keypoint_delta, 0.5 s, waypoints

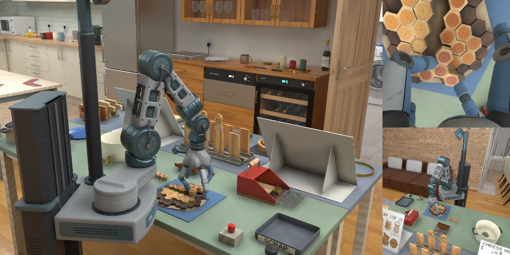R 24 708 1440, 0 100 -1, 93 1 37, 47, tips 0 -34 157, 103 0 153, 0 32 157, -103 0 153. Base. Camera 765, 0 31 95, 100 0 0

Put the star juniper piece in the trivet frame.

R499517500515501505487500494t500505499i501500500m500493498r499500500 B500500500
